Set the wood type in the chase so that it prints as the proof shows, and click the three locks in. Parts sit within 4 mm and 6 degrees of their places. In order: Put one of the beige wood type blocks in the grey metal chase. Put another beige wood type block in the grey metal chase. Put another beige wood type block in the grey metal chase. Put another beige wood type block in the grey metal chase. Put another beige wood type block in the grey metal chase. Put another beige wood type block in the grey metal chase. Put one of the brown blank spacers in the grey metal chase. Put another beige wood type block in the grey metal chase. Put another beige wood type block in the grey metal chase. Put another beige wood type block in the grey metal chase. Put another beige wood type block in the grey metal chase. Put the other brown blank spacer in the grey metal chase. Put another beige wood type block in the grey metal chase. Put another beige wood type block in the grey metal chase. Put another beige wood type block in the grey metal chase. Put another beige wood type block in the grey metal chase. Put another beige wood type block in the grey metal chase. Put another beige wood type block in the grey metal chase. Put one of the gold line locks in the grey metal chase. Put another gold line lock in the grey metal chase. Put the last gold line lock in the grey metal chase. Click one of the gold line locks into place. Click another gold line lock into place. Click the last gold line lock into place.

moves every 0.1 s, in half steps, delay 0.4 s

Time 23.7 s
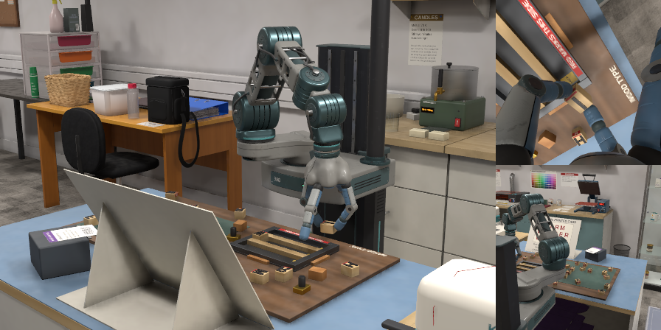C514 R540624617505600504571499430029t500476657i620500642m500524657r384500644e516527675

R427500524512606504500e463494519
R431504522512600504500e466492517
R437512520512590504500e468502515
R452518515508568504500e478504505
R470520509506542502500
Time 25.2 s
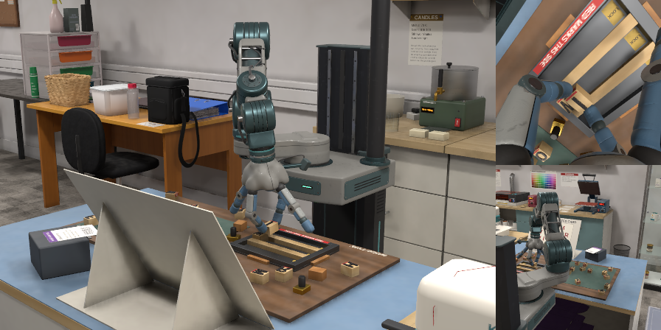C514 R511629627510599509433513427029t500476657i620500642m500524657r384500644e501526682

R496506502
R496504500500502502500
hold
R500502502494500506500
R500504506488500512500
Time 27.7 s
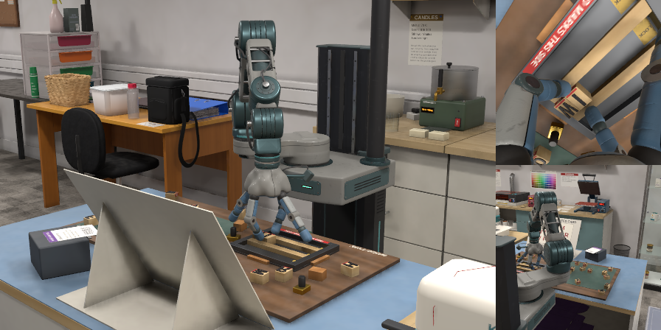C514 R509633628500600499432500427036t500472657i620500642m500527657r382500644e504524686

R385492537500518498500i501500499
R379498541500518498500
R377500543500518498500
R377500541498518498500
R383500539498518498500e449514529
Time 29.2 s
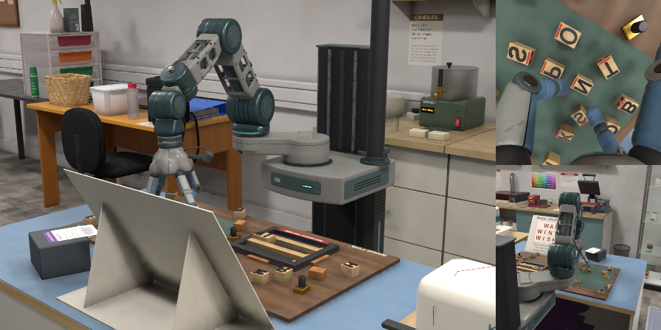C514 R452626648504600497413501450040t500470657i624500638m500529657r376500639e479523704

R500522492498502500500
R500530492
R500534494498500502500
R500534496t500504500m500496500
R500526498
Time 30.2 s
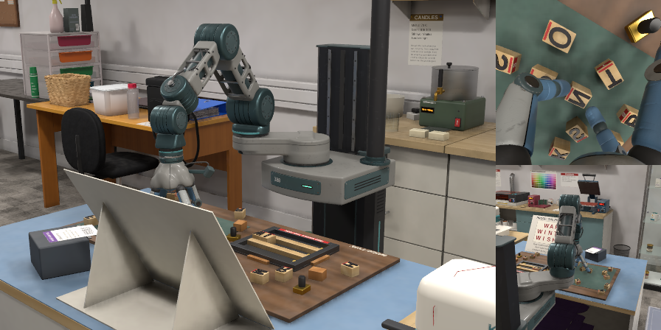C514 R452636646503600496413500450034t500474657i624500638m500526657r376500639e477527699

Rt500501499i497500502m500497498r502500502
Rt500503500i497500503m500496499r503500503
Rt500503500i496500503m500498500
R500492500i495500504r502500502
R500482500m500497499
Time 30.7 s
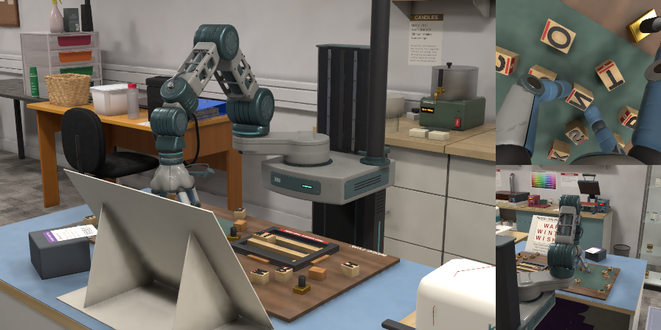C514 R452637646502600495413500450031t500474657i624500639m500525657r377500639e477527699

R500468500
R504458498
R520454491502500498500
R544456483502498496500
R577466470504496494500
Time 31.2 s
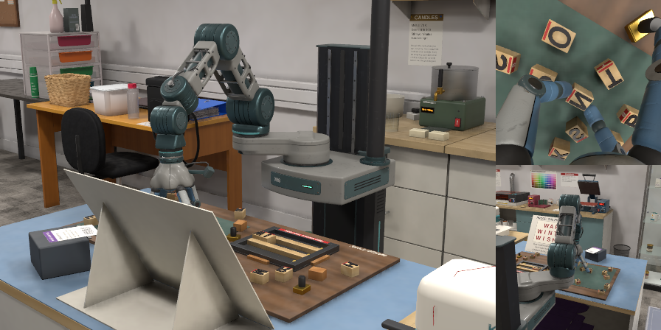C514 R452634646502600495413500450030t500476657i617500644m500525658r380500642e478526701

R607480459506496494500
R623492451508496492500
R629498452508494492500e539506459
R627498451506494492500
R627500451506494490500
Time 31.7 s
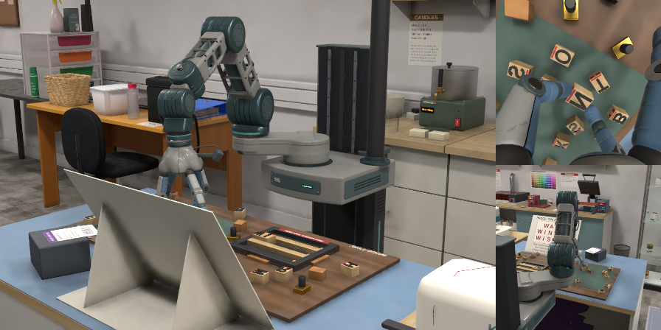C514 R464623642505600497414503449030t500476657i617500644m500525658r380500642e485521700

R623510451506496490500
R611520457504496492500
R583526470502496494500
R553526481502498494500
R522516491
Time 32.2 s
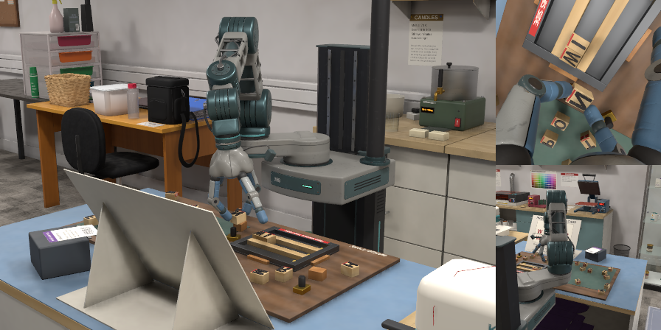C514 R498623628512599504417513446030t500476657i617500644m500525658r380500642e496523686

R506506496
hold
hold
R498494500
R498488500
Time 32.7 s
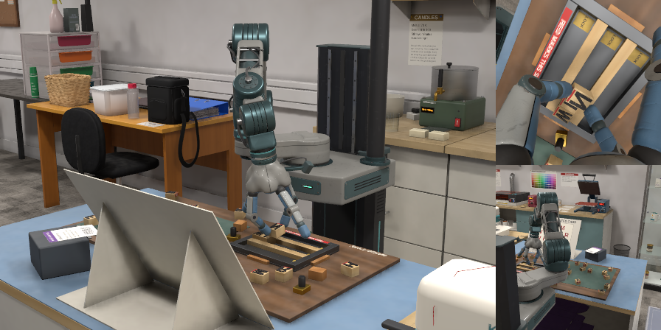C514 R514628622516598507418517445030t500476657i617500644m500525658r380500642e500526678

R498482498
R494478490500500502500
R479480467498500506500
R462486441498500508500
R444506412498500512500
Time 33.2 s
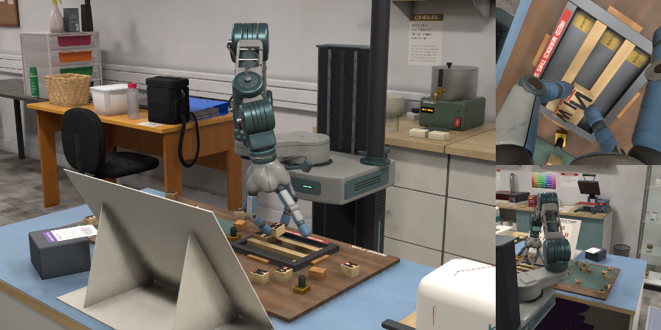C514 R514627622516598507418517445030t500476657i617500644m500525658r380500642e500525679

R433524394496500516500e498556424
R437540400496502516500e500564424
R448546419494502512500e500558434
R469548449496500508500e501546458
R485546476496500506500e503530476
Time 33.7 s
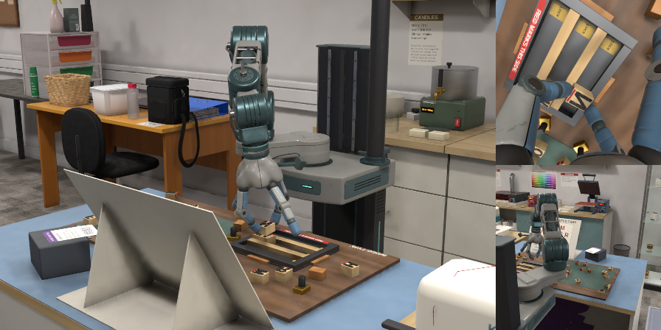C514 R504625608509599505417511445030t500476657i617500644m500525658r380500642e499532668

R494536492
R500524498
R500512500
hold
R500502502
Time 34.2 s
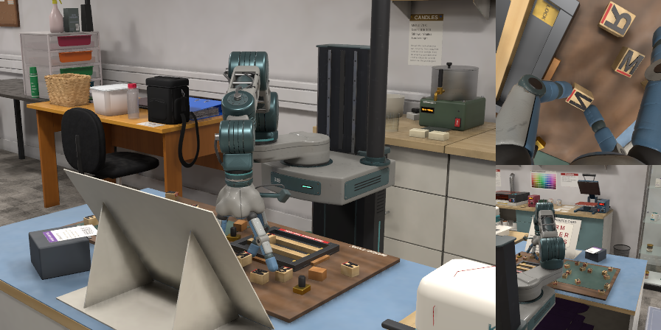C514 R494636593502600503417503445030t500476657i617500644m500525658r380500642e499543657

hold
Ri499500501m500498499
Rt500501500i499500500m500499500
R500502500t500499500i501500500m500501500
Rt500496500i501500499m500503500
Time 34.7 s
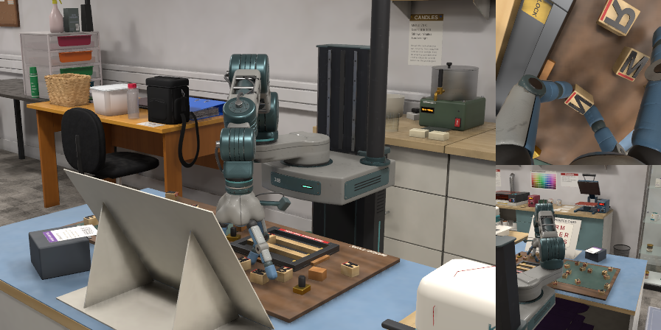C514 R494638593501600502417502445029t500476657i617500644m500524657r380500642e499543657

R500498500t500494500i501500500m500505500
R500488500t500496500
R500478500t500498500i503500498r498500498
R500466500500498500500i505500496r497500497
R502458500500494500500
R506458502498484500500i504500496r497500498
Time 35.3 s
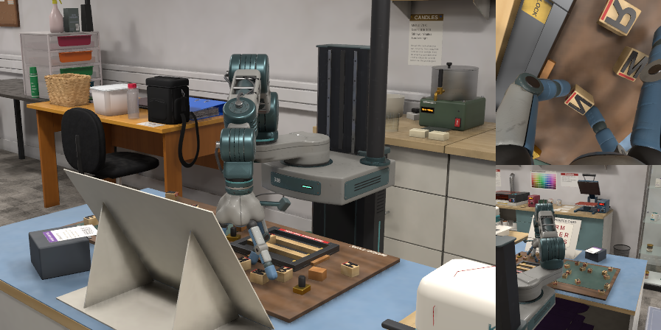C514 R494638593501600502417502445039t500471658i617500644m500529658r380500642e499543657

R508462504498474502500
R506474506498472502500i502500498
R506486504498476502500r499500499
hold
R502500500500496500500
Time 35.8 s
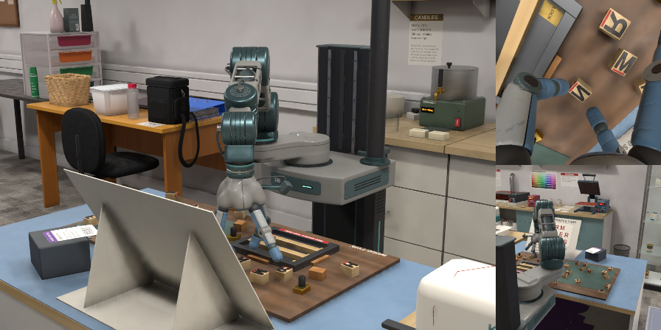C514 R495628593501600501423501436040t500470658i623500639m500530658r377500639e500538660

hold
hold
R498504498500504500500
R496512498500506500500
R494524496500510500500
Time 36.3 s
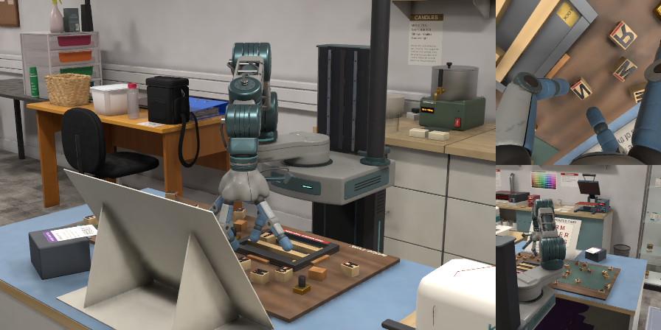C514 R496626594500600500431500428040t500470658i624500638m500530658r376500638e501537661

R492532496500514500500
R492536496500512500500
R496534498t500505500m500494500
R498526500498502500500
R500516500t500505500m500494500
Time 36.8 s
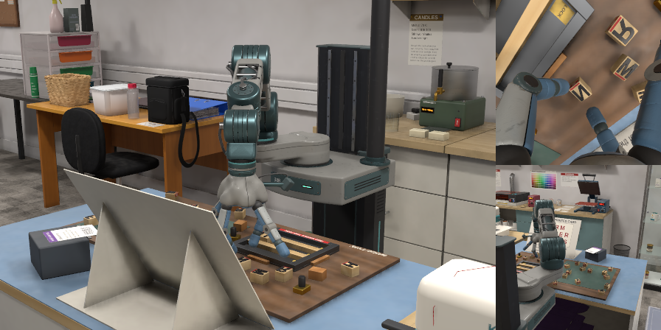C514 R495631593500600500426500433040t500470658i624500638m500530658r376500638e500539659

R500508502t500505500m500494500
R500502500500500500500t500505500m500497500
R500500500t500502499i499500500m500496498r501500501
Ri498500502r502500502
Ri496500503r503500503
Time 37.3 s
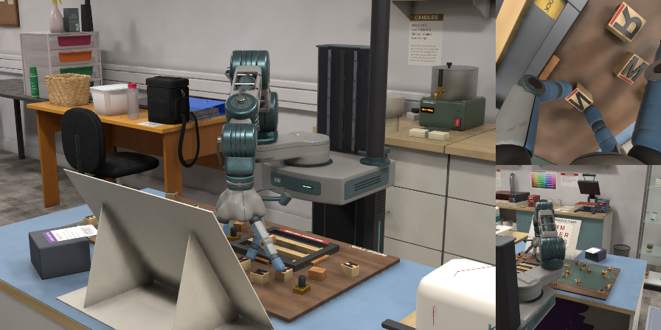C514 R494637593500600500424500435029t500476658i624500638m500524658r376500638e500542658

Ri495500505r503500503
hold
R500492500i496500503
R500482500i499500500r501500501
R500468500
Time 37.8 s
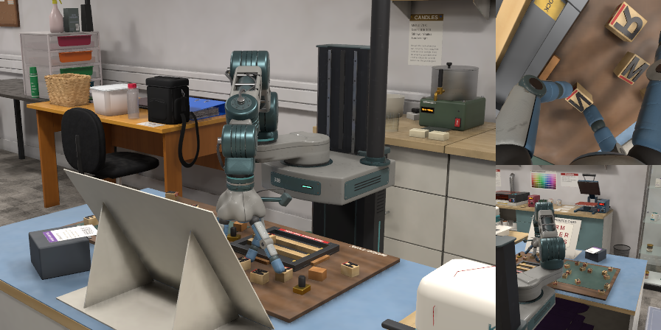C514 R494637593500600500424500435029t500476658i620500641m500524658r379500641e500542658

R502460504i499500501
R512458518502498498500e499482522
R525460539504496496500
R544468567506492492500
R562480592510490490500
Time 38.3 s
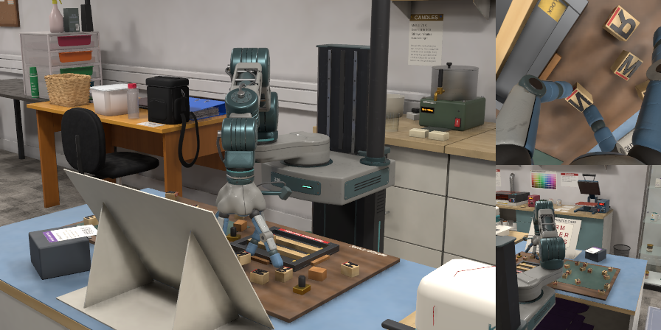C514 R494631593500600500424500435029t500476658i617500643m500524658r380500642e500539660

R569496604510488488500
R565508600510488488500
R548518575508492490500
R531520547506494492500
R515514522
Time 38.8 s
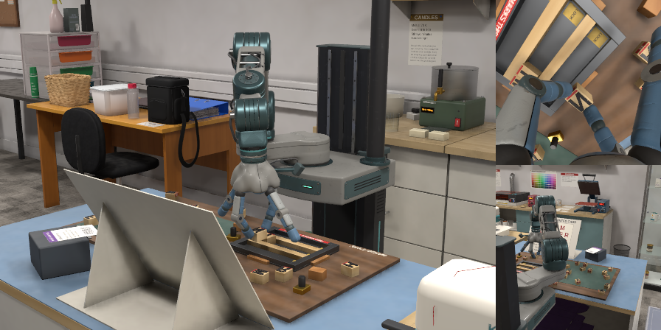C514 R507625611506600505429508430029t500476658i616500645m500524658r380500642e501529673

R506506508
hold
hold
hold
hold
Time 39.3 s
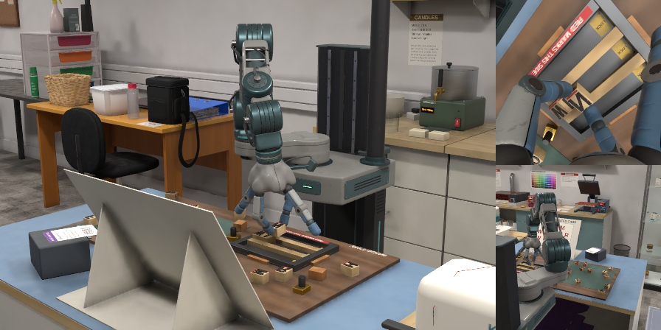C514 R515628623511599510433514427029t500476658i616500645m500524658r380500642e502526678

R500510498
R500522498502500500500
R500522498
R498518500
R496510502
R496508502
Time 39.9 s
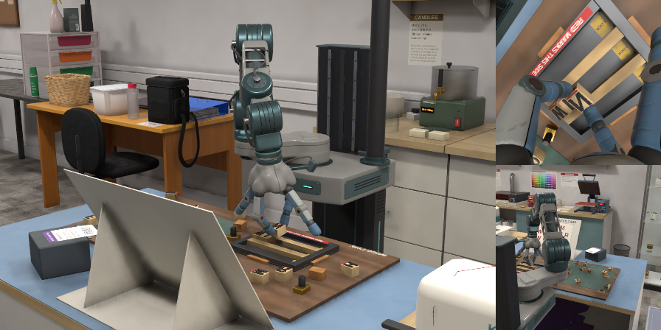C514 R515630623511599510433515427029t500476658i616500645m500524658r380500642e502527676

R496504500
R496502500498500502500
R498502502492502506500
R502504506488502512500
R502506508486500514500e517494526
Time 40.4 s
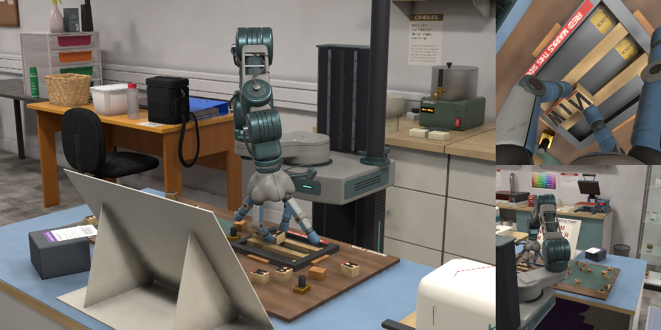C514 R514633623511599511433515427029t500476658i616500645m500524658r380500642e502529675

R500508508488500512500
R498506506
R498504504
hold
hold
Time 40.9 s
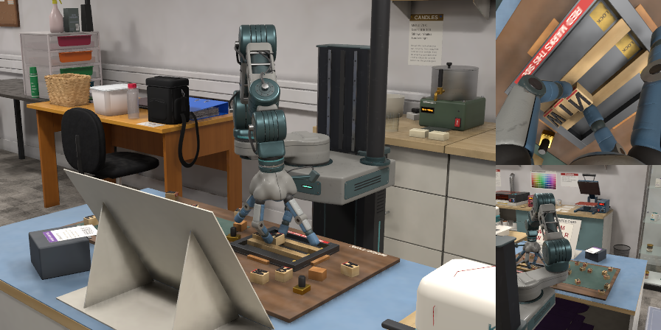C514 R514635623503600502432504427029t500475658i616500645m500523657r380500642e505527681

R500502500t500501500m500499500
R500504500t500499500m500499500
R500502500t500498500m500502500
Rt500496500m500505500
R500498500
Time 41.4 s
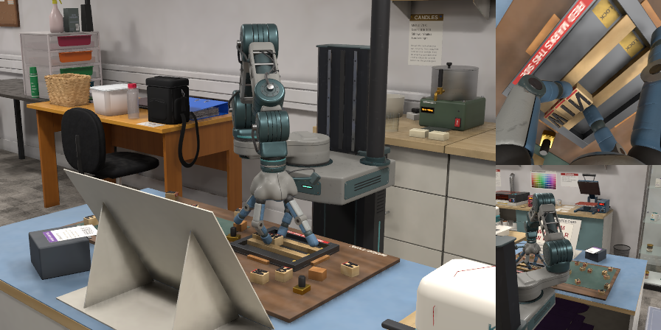C514 R513635624502600500432501427029t500475658i616500645m500523657r380500642e505527681

R500492500t500499500m500502500
R500484500t500498500i503500498m500504501r498500499
R498478502i505500495r497500497
R484470504500504500500i506500495
R462464507500508498500i505500495r497500497
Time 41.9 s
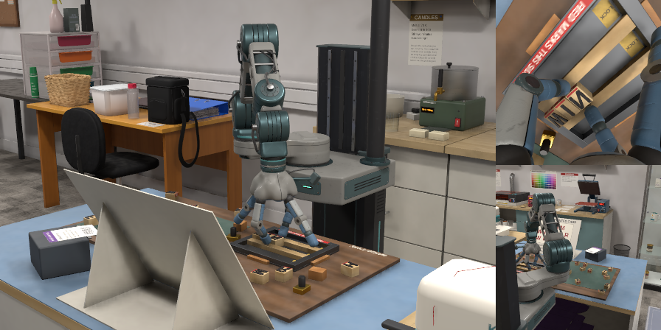C514 R513635624502600500432502427036t500472658i616500645m500527657r380500642e505526681

R432472512502516496500m500501500
R405482517504524494500i502500498
R387492521504528494500
R381498523504530494500
R379502523504530492500
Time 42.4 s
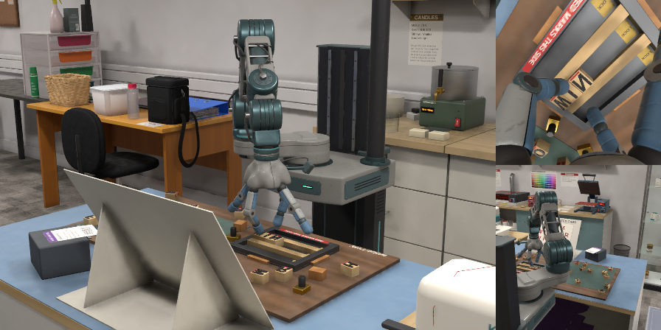C514 R506627626503600500427503431041t500470658i622500639m500530658r377500639e501523686

R381502521504530492500
R385500521506528494500
R395500521506526496500e446524505
R424500514504520498500
R452500511502512498500
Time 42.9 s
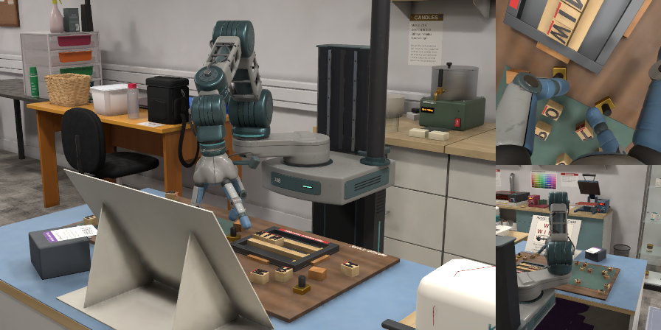C514 R475626631510599503412510453041t500470658i624500638m500530658r376500638e486525690

R478500503
hold
hold
hold
hold
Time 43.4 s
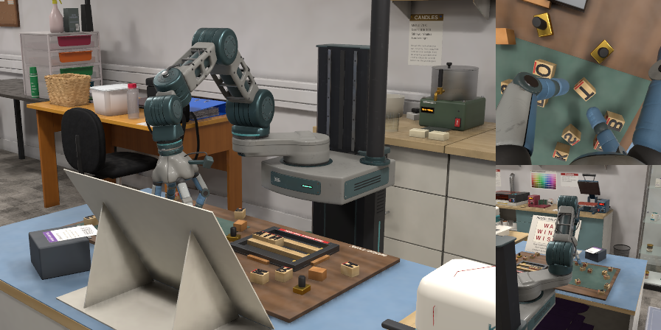C514 R457626635514599504407515467041t500470658i624500638m500530658r376500638e476529690

hold
R502506500500502504500
R502512498498502508500
R502522496496502514500
R500528496494500518500
R500534498496500516500
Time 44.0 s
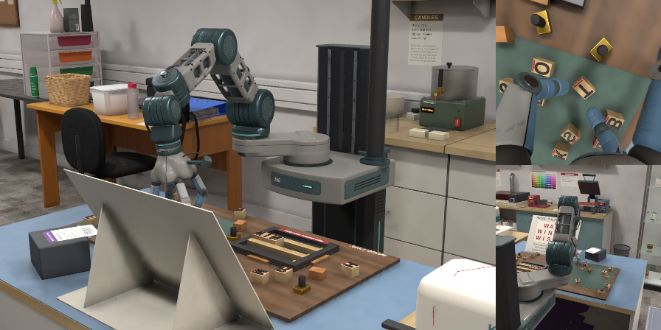C514 R457626635513599504406514467041t500470658i624500638m500530658r376500638e477529690

R500532498498500510500t500506500m500494500
R500526500
R500516500498500502500t500506500m500494500
R500508500t500506500m500494500
R500502500t500501500m500497500
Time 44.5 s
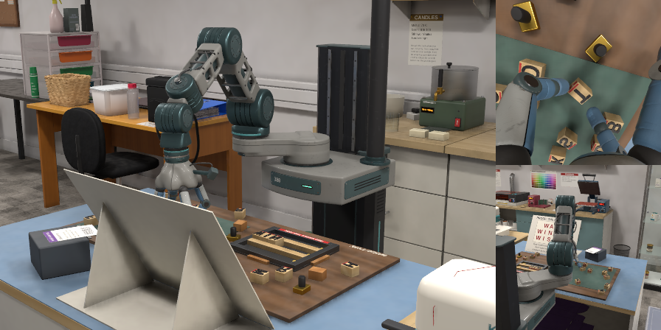C514 R457633634502600501405502468041t500470658i624500638m500530658r376500638e480530689

Rt500503498i498500502m500496498r501500501
Ri496500504r502500502
Ri495500505r503500503
Rt500502499
R500498500i499500501r502500502
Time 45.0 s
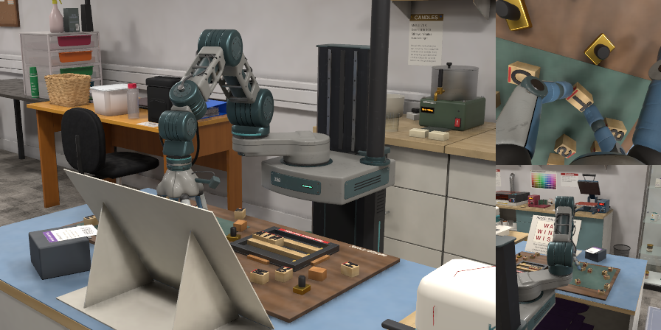C514 R457636634500600500405500468029t500476658i624500638m500524659r376500638e480530689

R500492500
R500482500
R500468500
R504458500
R520454495502496500500
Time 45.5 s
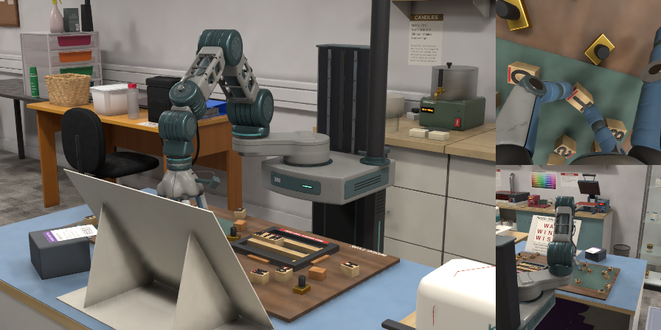C514 R457636634500600500405500468029t500477657i619500643m500524658r379500641e481530689

R544456489504490498500
R579466480504482496500
R607480473504474494500
R623490469504470494500e543500479
R627496467506470494500
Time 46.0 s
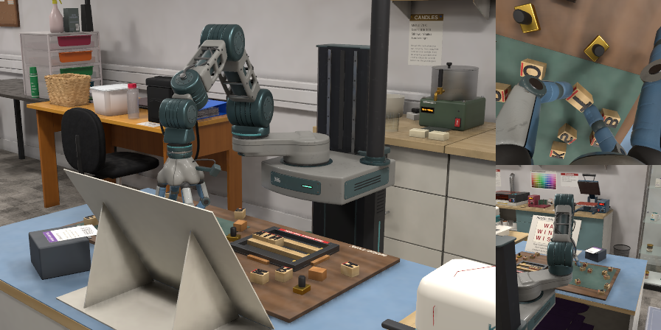C514 R460627633500600500406500466029t500477657i619500643m500524658r380500642e484525692

R629498470504470492500
R629502468504470490500
R623510469504472492500
R611518473502474492500
R585524480502480494500
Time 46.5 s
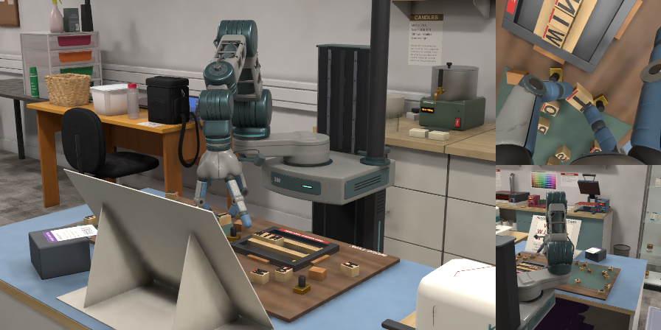C514 R489622626504600505417506445029t500477657i619500643m500524658r380500642e495524686

R552526489502488496500
R524516495
R506506498
R498500500498500498500
R498500500
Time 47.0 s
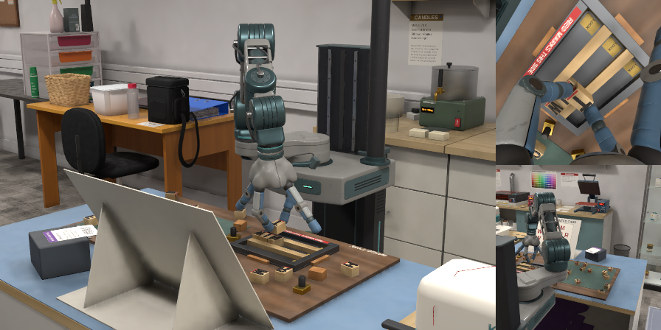C514 R517627619508599510432513428029t500477657i619500643m500524658r380500642e505527675

hold
R500500500
R500510500
R500520498498498500500
R500522498
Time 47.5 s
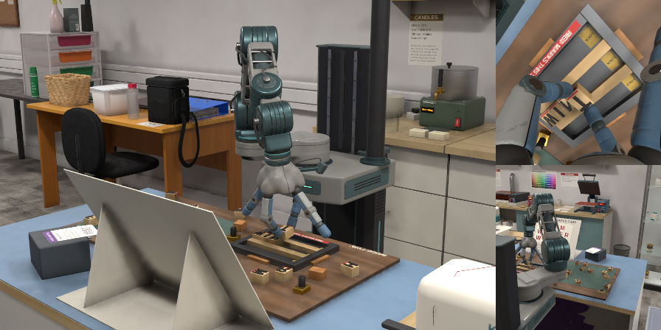C514 R519628619510599509433513427029t500477657i619500643m500524658r380500642e505528675

R498518502
R498512504
R498506502
R496504500498500502500
hold
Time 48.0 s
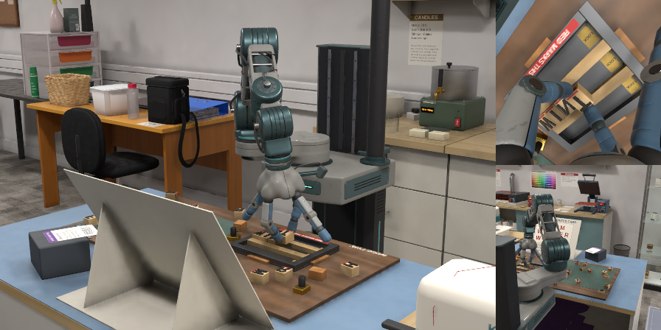C514 R519632619510599508433513427029t500477657i619500643m500524658r380500642e505529674

R500502502494500506500
R502504504488500510500
R502506506486500512500
R500506508488500512500
R498506506
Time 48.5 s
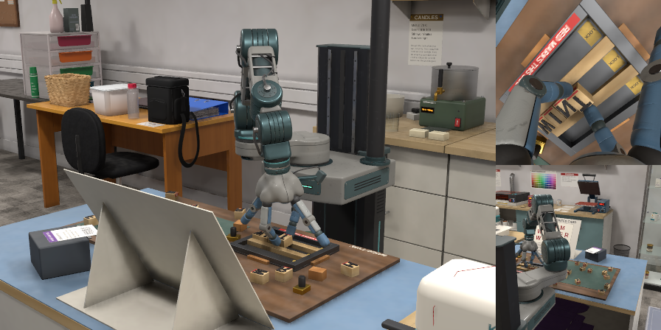C514 R518633619508599507433511426029t500476657i619500643m500524658r380500642e506529674

R496504504498500504500
R496504502
hold
hold
Rt500501500m500498499
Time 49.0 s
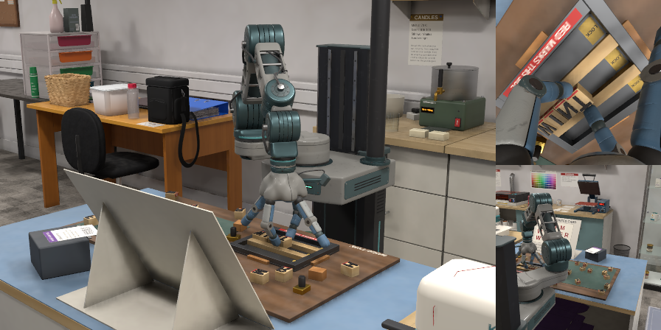C514 R518635620500600498433499426029t500476657i619500643m500524658r380500642e509527678

Rt500499500m500499500
Rt500497500m500502500
R500500500t500495500m500504500
R500496500t500496500
R500492500t500499500m500501500
